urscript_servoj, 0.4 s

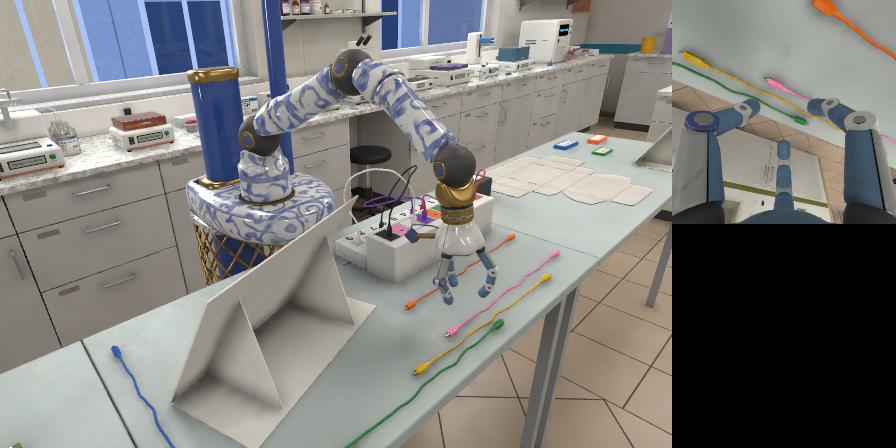R joints -19 55 -25 71 28 52 -99, 669 59 99, 13 3 -99, 3 100 3, 62, tips 0 -39 147, 34 19 147, -34 19 146. Torso joints 583. Base. Camera 1070 -587 593, -70 58 -42, 65 76 -4
servoj([-0.3383, 0.9612, -0.4444, 1.2467, 0.4873, 0.8996, -1.7284])
rq_move(144)
set_thumb([0.000, -0.039, 0.147])
set_index([0.034, 0.019, 0.147])
set_middle([-0.034, 0.019, 0.146])
set_torso([0.583])
set_base([0.000, 0.000, 0.0000])

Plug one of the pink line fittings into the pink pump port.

servoj([-0.3117, 1.0469, -0.3993, 1.2476, 0.5144, 0.7980, -1.7823])
rq_move(143)
set_middle([-0.034, 0.020, 0.147])
set_base([0.000, 0.000, 0.0001])
